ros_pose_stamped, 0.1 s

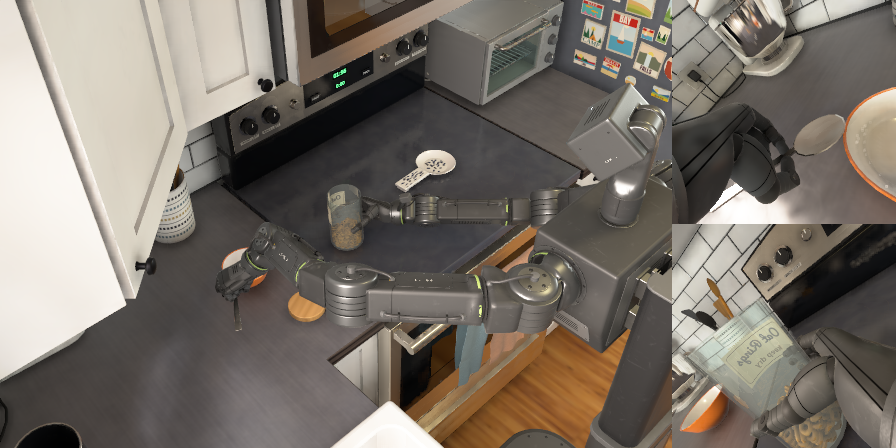R 661 126 71, 22 96 -18, 97 -22 1, 76, tips 13 -6 104, 18 84 105, 4 82 107, -10 82 103, -23 89 85. L 648 478 73, 11 0 -99, -47 -88 -5, 0, tips 15 -29 90, 16 -44 92, 5 -38 53, -9 -36 47, -18 -35 43. Camera -360 982 1293, 57 -46 -68, -66 -75 -4
right_pose: {position: {x: 0.6607, y: 0.1261, z: 0.0715}, orientation: {x: -0.599, y: -0.479, z: -0.503, w: 0.398}}
right_gripper: {position: 0.0761}
right_thumb: {thumb_x: 0.0132, thumb_y: -0.0061, thumb_z: 0.1041}
right_index: {index_x: 0.0176, index_y: 0.0835, index_z: 0.1049}
right_middle: {middle_x: 0.0037, middle_y: 0.0817, middle_z: 0.1067}
right_ring: {ring_x: -0.0103, ring_y: 0.0824, ring_z: 0.1035}
right_little: {little_x: -0.0232, little_y: 0.0891, little_z: 0.0847}
left_pose: {position: {x: 0.6482, y: 0.4776, z: 0.0726}, orientation: {x: -0.968, y: 0.243, z: -0.056, w: 0.013}}
left_gripper: {position: 0.0000}
left_thumb: {thumb_x: 0.0149, thumb_y: -0.0288, thumb_z: 0.0899}
left_index: {index_x: 0.0161, index_y: -0.0440, index_z: 0.0916}
left_middle: {middle_x: 0.0054, middle_y: -0.0377, middle_z: 0.0526}
left_ring: {ring_x: -0.0086, ring_y: -0.0356, ring_z: 0.0473}
left_little: {little_x: -0.0183, little_y: -0.0350, little_z: 0.0428}

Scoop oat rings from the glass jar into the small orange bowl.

right_pose: {position: {x: 0.6607, y: 0.1263, z: 0.0711}, orientation: {x: -0.600, y: -0.479, z: -0.502, w: 0.398}}
right_gripper: {position: 0.0608}
right_thumb: {thumb_x: 0.0135, thumb_y: 0.0390, thumb_z: 0.1021}
right_index: {index_x: 0.0171, index_y: 0.0626, index_z: 0.1069}
right_middle: {middle_x: 0.0040, middle_y: 0.0527, middle_z: 0.1023}
right_ring: {ring_x: -0.0097, ring_y: 0.0789, ring_z: 0.1036}
left_pose: {position: {x: 0.6670, y: 0.4507, z: 0.0763}, orientation: {x: -0.936, y: 0.347, z: -0.061, w: 0.006}}
left_gripper: {position: 0.0003}
left_thumb: {thumb_x: 0.0156, thumb_y: -0.0334, thumb_z: 0.0881}
left_index: {index_x: 0.0166, index_y: -0.0401, index_z: 0.0885}
left_middle: {middle_x: 0.0054, middle_y: -0.0377, middle_z: 0.0525}
left_ring: {ring_x: -0.0089, ring_y: -0.0349, ring_z: 0.0478}
left_little: {little_x: -0.0180, little_y: -0.0350, little_z: 0.0427}
